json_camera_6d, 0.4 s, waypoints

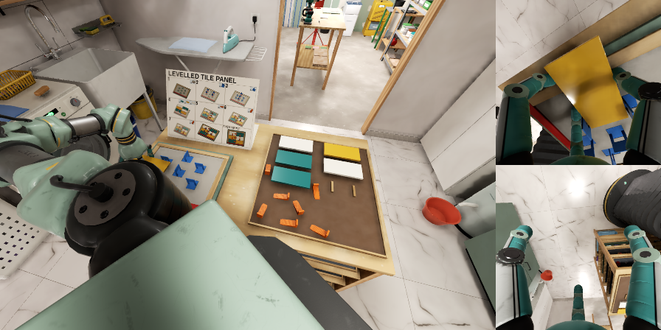R 555 418 138, 0 64 76, -65 -58 49, 142, tips 0 -82 147, 71 41 147, -71 41 147. L -425 8 783, -6 64 77, 23 -74 63, 83, tips 0 62 146, 38 -23 146, -34 -25 146. Base. Head 50 50. Camera 643, 0 -64 -77
{"right": {"position": [0.555, 0.418, 0.138], "rotation": [-0.761, 0.496, -0.419, -0.649, -0.582, 0.490], "gripper": 0.142, "thumb": [0.000, -0.082, 0.147], "index": [0.071, 0.041, 0.147], "middle": [-0.071, 0.041, 0.147]}, "left": {"position": [-0.425, 0.008, 0.783], "rotation": [-0.970, -0.220, 0.103, 0.234, -0.737, 0.634], "gripper": 0.083, "thumb": [0.000, 0.062, 0.146], "index": [0.038, -0.023, 0.146], "middle": [-0.034, -0.025, 0.146]}, "base": [0.000, 0.000, 0.000], "head": [0.865, 0.870]}

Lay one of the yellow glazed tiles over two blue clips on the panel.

{"right": {"position": [0.555, 0.418, 0.138], "rotation": [-0.761, 0.497, -0.418, -0.649, -0.582, 0.490], "gripper": 0.142, "thumb": [0.000, -0.082, 0.147], "index": [0.071, 0.041, 0.147], "middle": [-0.071, 0.041, 0.147]}, "left": {"position": [-0.425, 0.007, 0.783], "rotation": [-0.970, -0.219, 0.105, 0.235, -0.737, 0.634], "gripper": 0.097, "thumb": [0.000, 0.071, 0.146], "index": [0.049, -0.029, 0.146], "middle": [-0.048, -0.030, 0.146]}, "base": [0.000, 0.000, 0.000], "head": [0.862, 0.870]}
